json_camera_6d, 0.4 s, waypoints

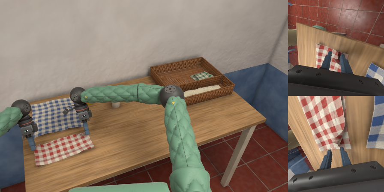R -314 195 1304, 16 96 24, -36 -17 92, 27. L -566 259 1210, 17 95 25, -38 -17 91, 27. Base. Camera 1019, 4 -78 -63
{"right": {"position": [-0.314, 0.195, 1.304], "rotation": [-0.920, 0.230, -0.316, -0.358, -0.174, 0.917], "gripper": 0.027}, "left": {"position": [-0.566, 0.259, 1.210], "rotation": [-0.909, 0.247, -0.336, -0.381, -0.167, 0.909], "gripper": 0.027}, "base": [0.000, 0.000, 0.000]}

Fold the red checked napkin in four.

{"right": {"position": [-0.317, 0.189, 1.307], "rotation": [-0.920, 0.235, -0.315, -0.359, -0.178, 0.916], "gripper": 0.029}, "left": {"position": [-0.567, 0.255, 1.212], "rotation": [-0.910, 0.246, -0.333, -0.381, -0.180, 0.907], "gripper": 0.029}, "base": [0.000, 0.000, 0.000]}
